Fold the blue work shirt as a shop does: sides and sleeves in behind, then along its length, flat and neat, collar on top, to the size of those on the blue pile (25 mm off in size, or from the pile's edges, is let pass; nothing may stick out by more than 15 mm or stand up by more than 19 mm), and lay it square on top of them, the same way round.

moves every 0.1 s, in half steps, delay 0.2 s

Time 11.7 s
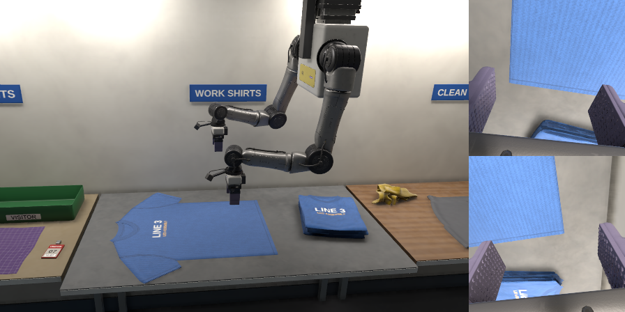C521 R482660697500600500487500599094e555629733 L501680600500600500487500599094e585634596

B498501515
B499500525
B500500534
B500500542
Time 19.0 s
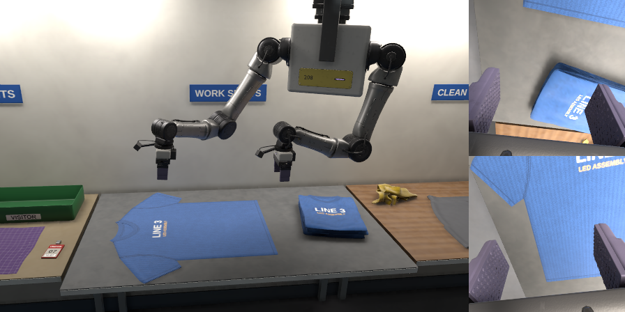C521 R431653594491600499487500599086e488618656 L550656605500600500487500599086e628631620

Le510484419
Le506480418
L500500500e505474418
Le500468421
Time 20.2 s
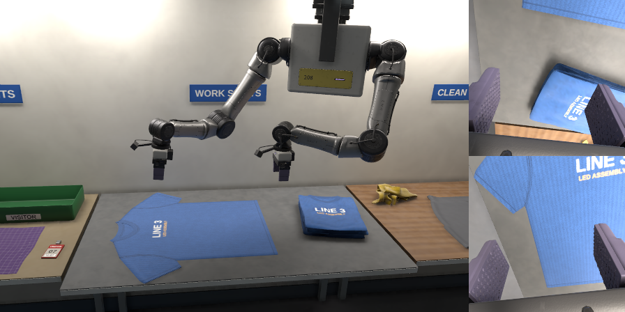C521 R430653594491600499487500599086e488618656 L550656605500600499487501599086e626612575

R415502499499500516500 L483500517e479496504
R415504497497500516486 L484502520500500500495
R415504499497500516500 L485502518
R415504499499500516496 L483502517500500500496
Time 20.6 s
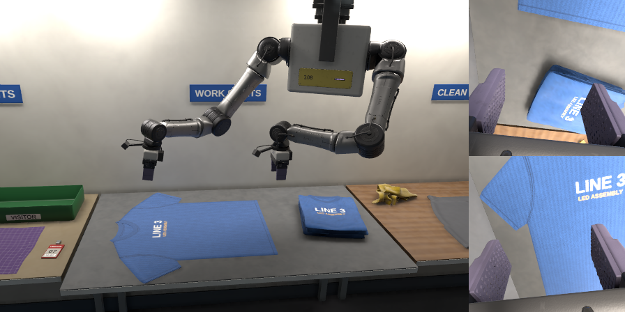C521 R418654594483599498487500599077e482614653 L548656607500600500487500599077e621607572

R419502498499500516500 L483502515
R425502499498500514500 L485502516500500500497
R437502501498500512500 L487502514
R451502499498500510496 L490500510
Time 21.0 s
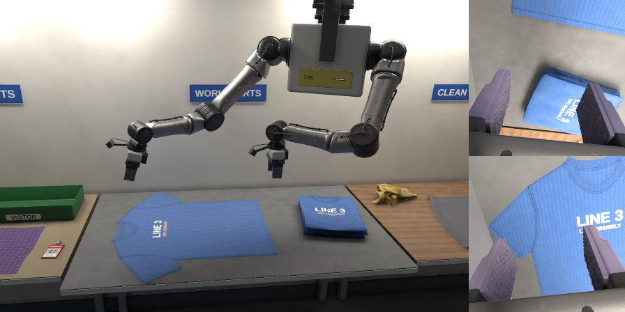C521 R400655593473596497487499599068e475607648 L544657611500600500487500599068e618607575

R466500498 L495500505
R480500498499500504500 L497500504
R490500500
hold
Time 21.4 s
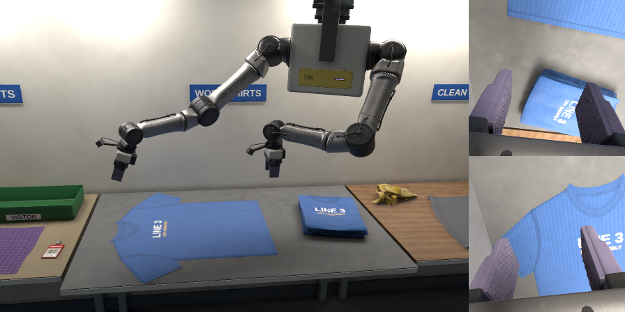C521 R389655593467594496487500599064e471600642 L542657613500600500487500599065e615608576

hold
hold
R500502500 L500504500
R500510500e500508500 L500510500e498508500
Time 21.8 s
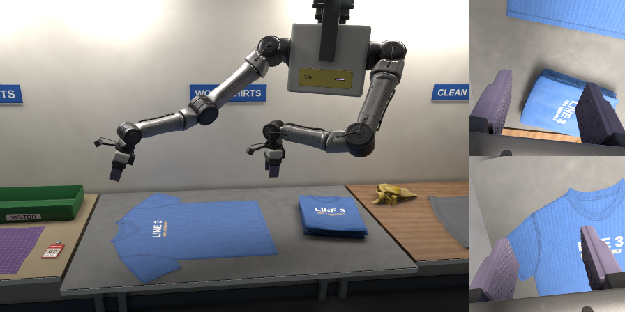C521 R388655593466594496487500599064e470599642 L542657613500600500487500599065e615608577

R500518500e500520500 L500518500e498518498
R502528500e500530502 L500526500e498528498
R500536500e500536500 L500534500e500536500
R500544500e500540498 L500544500e500542502
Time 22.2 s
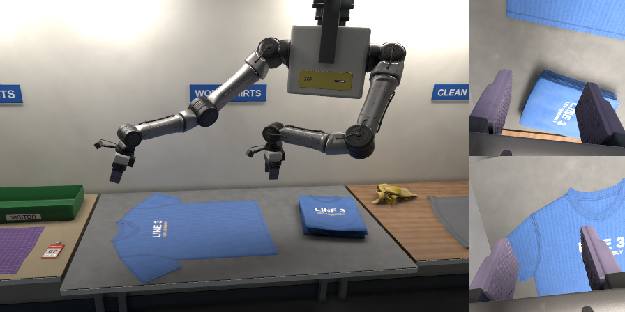C521 R388658593466594496487500599064e470601642 L542660613500600500487500599065e615609577

R500550500e501542496 L500552500e502546502
R500550500e501540496 L500552500e500544502
R500546500e500540498 L500544500e500542500
R500540498e500542500 L500540500e500542500
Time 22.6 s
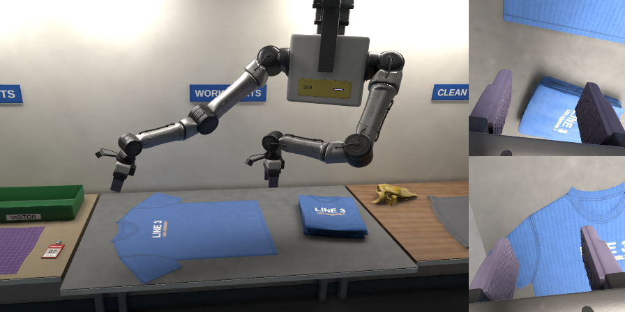C521 R388668593466594496487500599064e470609641 L542670613500600500487500599065e615618577

R500540500e500542502 L500540500e500542500
R500542500e500542500 L500542500e500542500
R500544500e500542500 L500544502e500542500
R500542500e500542500 L500542502e500542500
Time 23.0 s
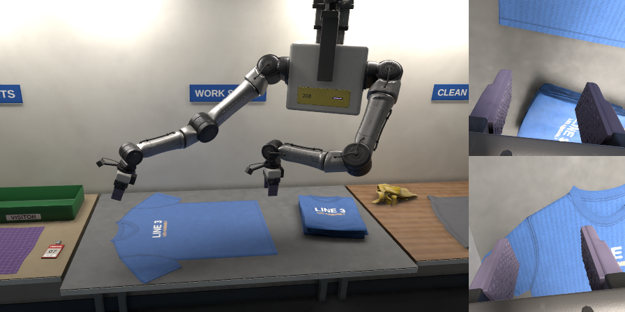C521 R388677593466594496487500599064e470618641 L542679613500600500487500599065e615627577

R500540500e500542502 L500538500e500542500
R500540500e500542500 L500540500e500542500
R500542500e500542500 L500542500e500542500
R500544500e500542500 L500544500e500542500
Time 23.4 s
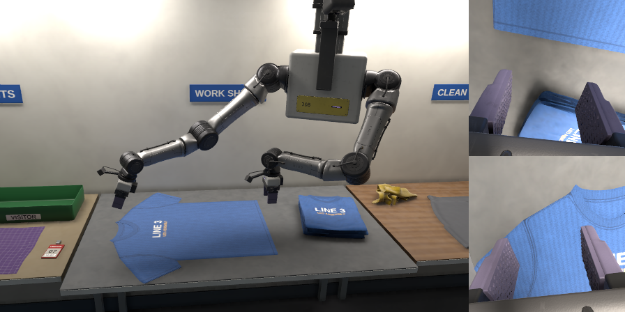C521 R388686593466594496487500599064e470627641 L542688613500600500487500599065e615636577

R500542500e500542500 L500542500e500542500
R500540500e500542500 L500540500e500542500
R500542500e500542500 L500542500e500542500
R500542500e500542500 L500542500e500542500
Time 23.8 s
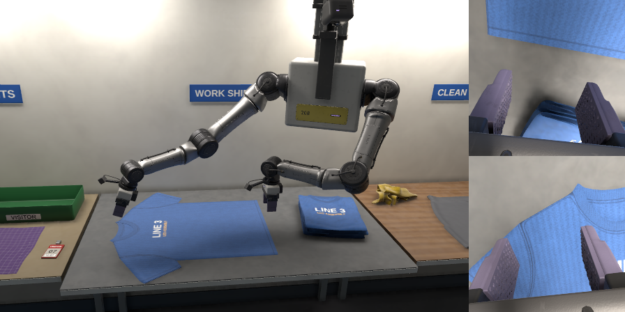C521 R388695593466594496487500599064e470636641 L542697613500600500487500599065e615645577

R500540500e500542500 L500542500e500542500
R500540500e500542500 L500540500e500542500
R500542500e500542500 L500542500e500542500
R500542500e500542500 L500540500e500542500
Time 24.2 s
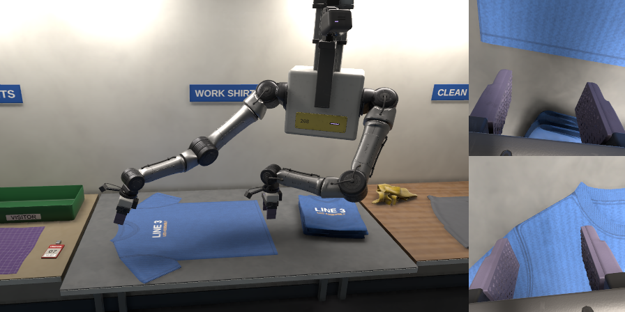C521 R388704593466594496487500599064e470645641 L542706613500600500487500599065e615654577

R500542500e500542500 L500542500e500542500
R500542500e500542500 L500542500e500542500
R500540500e500542502 L500540500e500540498
R500540500e500542500 L500540500e500542498
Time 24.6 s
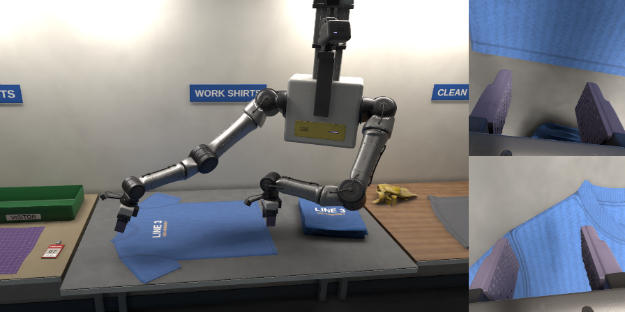C521 R388713593466594496487500599064e470654641 L542715613500600500487500599065e615663577

R500540500e500542500 L500540500e500542500
R500538500e500542502 L500538500e500540500
R500530500e499542504 L500530500e499538496
R500520500e499532504 L500522500e499528496
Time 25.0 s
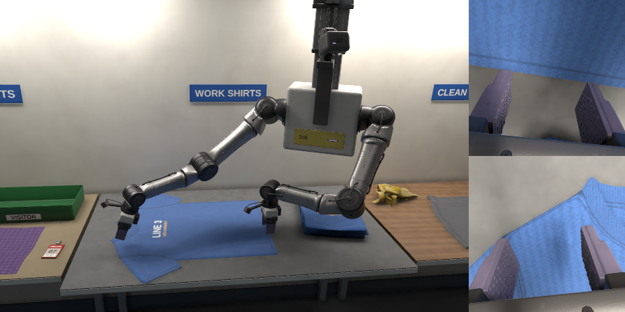C521 R388723593466594496487500599064e470665641 L542724613500600500487500599065e615674577

R500512500e500516502 L500512500e498516498
hold
hold
hold
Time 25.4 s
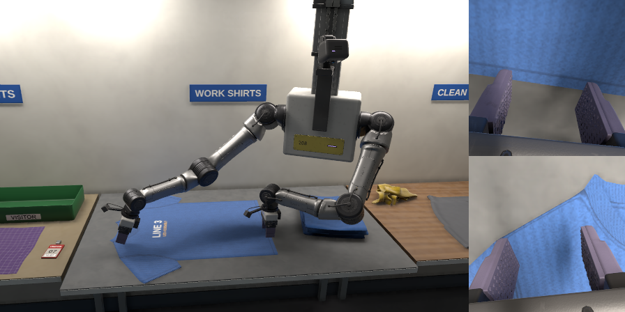C521 R388725593466594496487500599064e470669642 L542727613500600500487500599065e615677576

hold
R500504500 L500504500
R500508500 L500508500
R500512500 L500512500
R500516500 L500516498
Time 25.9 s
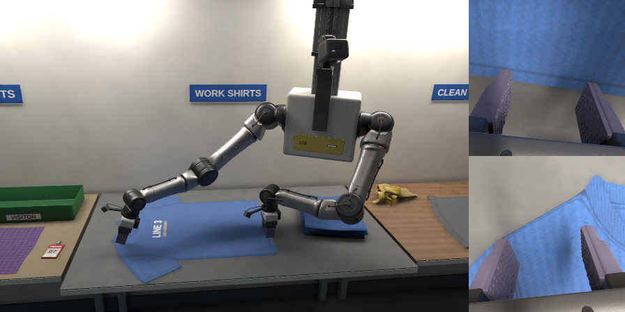C521 R388726593466594496487500599064e470669642 L542728613500600500487500599065e615677577

R500522500 L500520498
R500526500 L500524500
R500526500 L500528500
R500526500500498500500 L500526500
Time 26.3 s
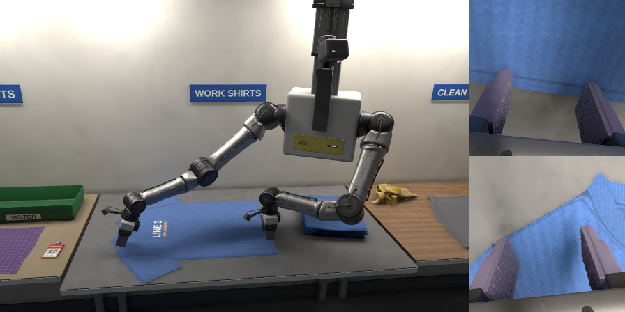C521 R388730593466594496487500599064e470669640 L542731613500600500487500599065e615678577

R500522500 L498522500500502500500
R500518500 L500518500
R500512498 L500514500
R500510500 L500510498500500500497
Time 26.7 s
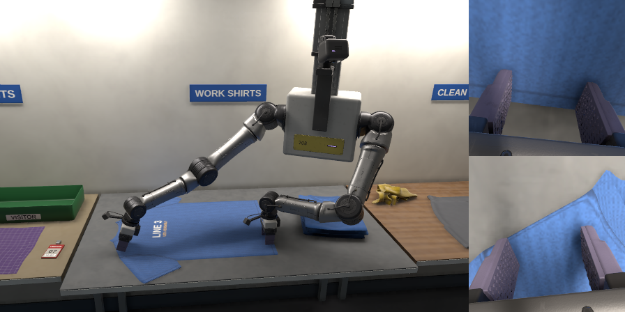C521 R388735593466594495486500599064e470667637 L542736613500600500488500599065e615680579

L500506500500500500496
L502506500500500500509
hold
hold
hold
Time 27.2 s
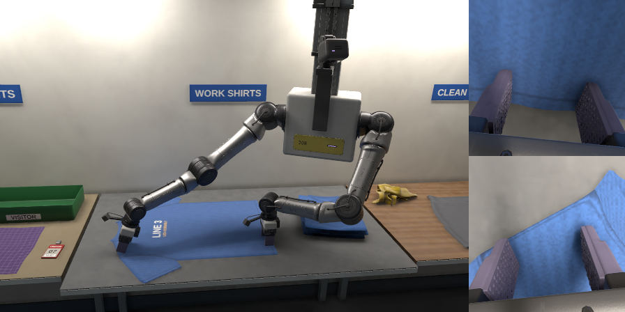C521 R388736593466594495486500599064e470666636 L541737613500600500488500599064e615680580

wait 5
R502506500
R502508500502500500493 L502506500500500500493
hold
L502506500500500500493
R502508502500500500504
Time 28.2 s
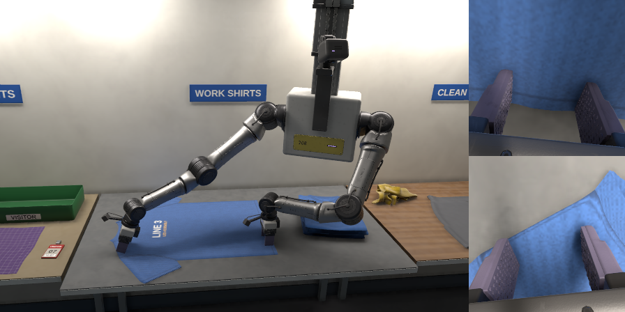C521 R388736593466594496486500599063e469665635 L541737613500600500488500599064e615680580

hold
hold
hold
hold
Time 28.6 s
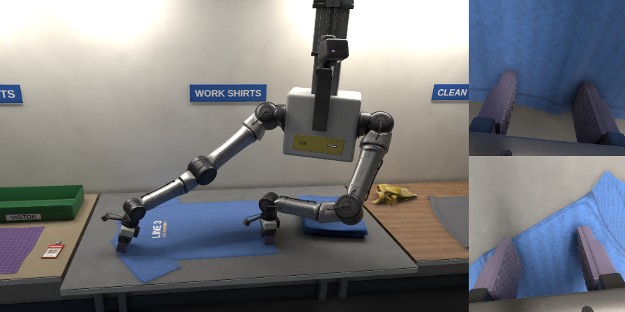C521 R388736593466594495486500599057e469665635 L541737613500600500488500599057e615680580

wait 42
R506508503500500500492 L504506501500500500492
hold
hold
R504508503
hold
hold
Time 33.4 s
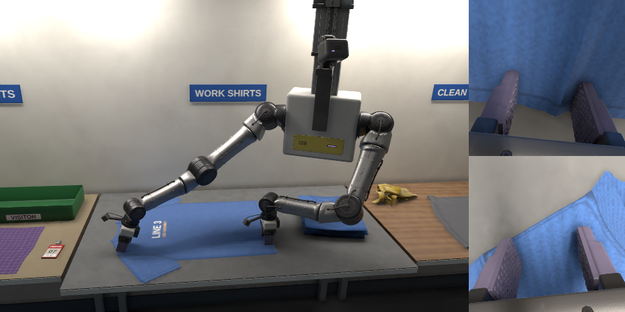C521 R388736593466594495486500599057e470665635 L541737613500600500488500599050e615680580

hold
R504508503502500500493 L504506501500498500493
hold
hold
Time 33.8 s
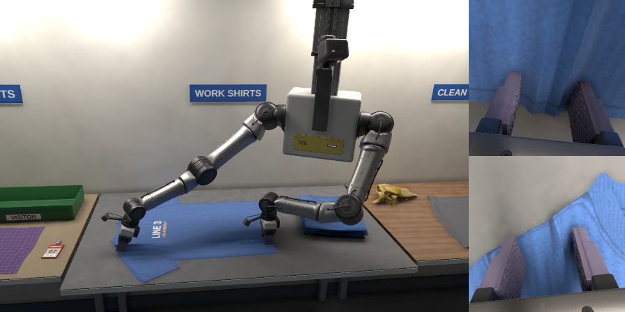C521 R388736593466594495486500599045e469665635 L541737613500600500488500599045e615680580

hold
R506508503500500500493 L504506499500500498493
hold
L504506501500500500500
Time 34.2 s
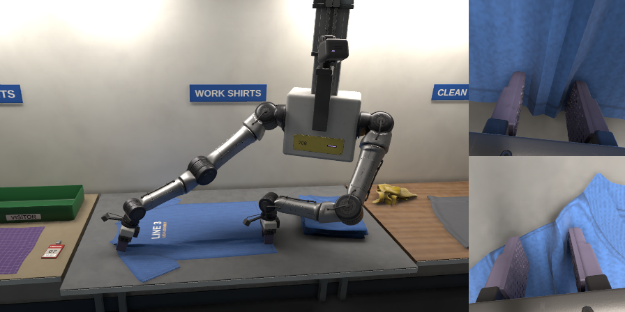C521 R388736593466594496486500599039e469665635 L541737613500600500487500599039e615680580

hold
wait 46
R504508503500500498492 L504506501500500500492
hold
hold
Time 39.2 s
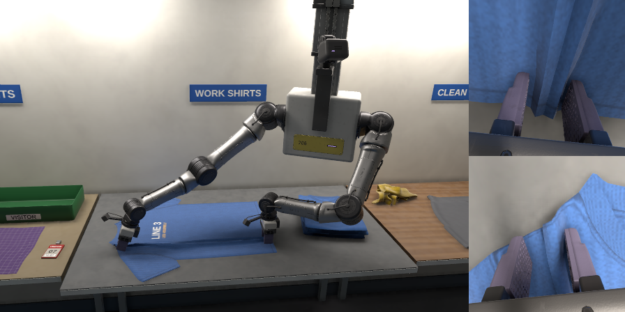C521 R388736593465594495486500599036e470665635 L541737613500600500487500599036e615680580

hold
hold
hold
R506508503502500500493 L504506501500500500493
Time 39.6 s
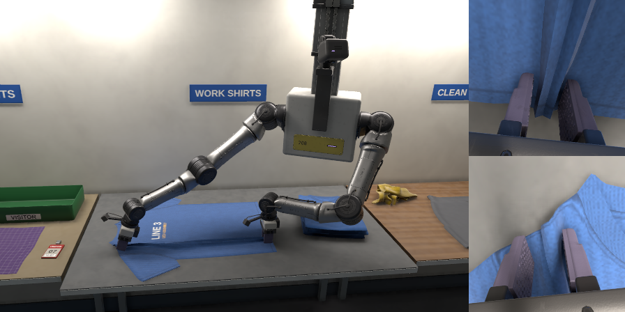C521 R387736593466594495486500599028e469665635 L541737613500600500487500599028e615680580

hold
hold
hold
R506508503500500500493 L504506501500500500493
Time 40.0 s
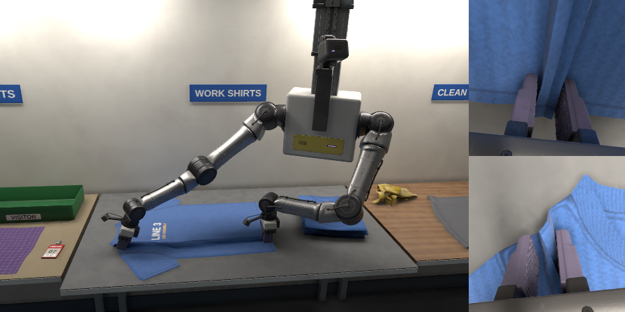C521 R388736593466594496486499599021e469665635 L541737613500600500487500599022e615680580

hold
L504506501500500498497
hold
R504508503500500498494 L504506501500500500496
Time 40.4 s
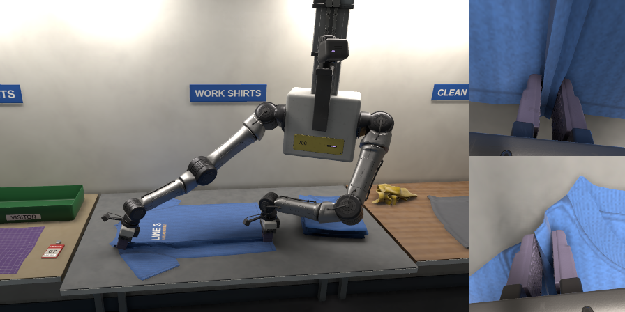C521 R388736593466594496486500599015e469665635 L541737613500600500487500599012e615680580

hold
hold
hold
R506508503500500500495
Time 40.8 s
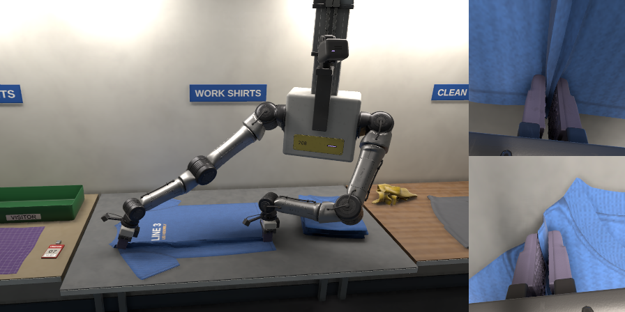C521 R388736593466594495486500599008e469665635 L541737613500600500487500599008e615680580

hold
hold
hold
hold
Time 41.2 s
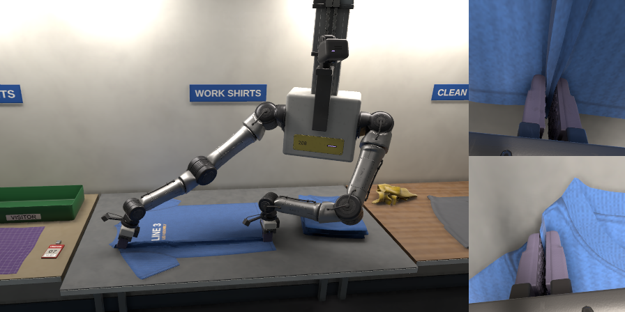C521 R388736593466594495486500599004e469665635 L541737613500600500487500599008e615680580

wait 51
R504504503 L504504501
R504494503e500488498 L504494501e500486500
R504478503e500472498 L504478501e500472500
R502460500e502462502 L502460498e502460500
R500448500e503462509 L500448498e500454498
R500446500e503462509 L500446500e499452496
R500452500e501460504 L500452500e498456498
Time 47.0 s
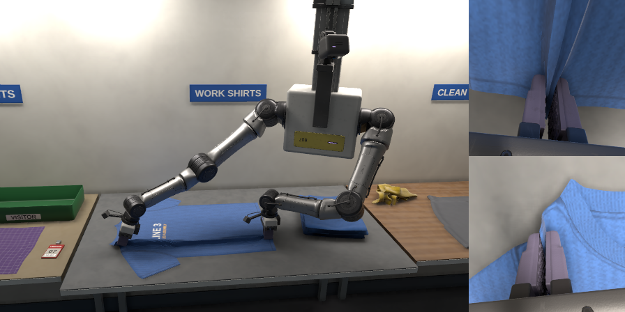C521 R388731593466594495486500599004e470661635 L542732613500600500487500599008e615675579

R500458500e500458500 L500458500e500460500
R500460500e500458500 L500460500e500460502
R500460500e500456498 L500462500e500458502
R500458500e500456498 L500460500e500456500
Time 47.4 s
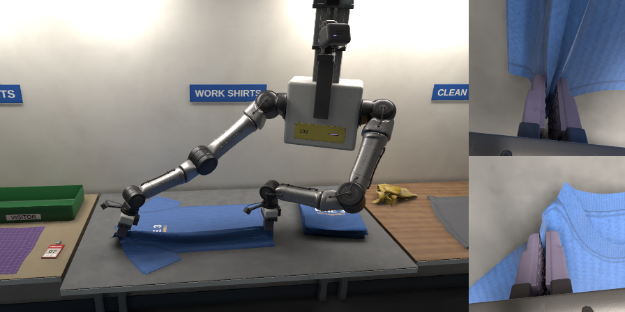C521 R388721593466594496486500599004e470652637 L542722613500600500487500599008e615666579

R500458500e500456498 L500458500e500456500
R500458500e500456500 L500458500e500458500
R500458500e498456500 L500458500e500458500
R498464500e499452496 L500464500e500460502
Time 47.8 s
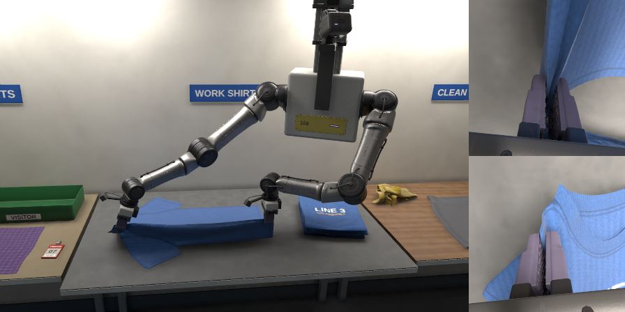C521 R388711593466594496486500599004e470641636 L542712613500600500487500599008e615654579

R498476500e498454489 L500476500e501466504
R500490500e499474492 Le501482504
hold
hold
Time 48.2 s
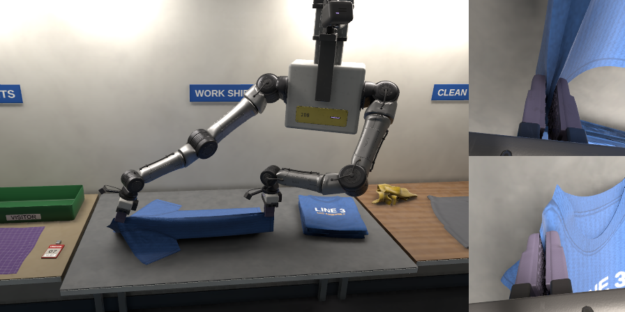C521 R388704593466594495486500599004e469633635 L542706613500600500487500599008e615648579

hold
hold
L500498498
hold
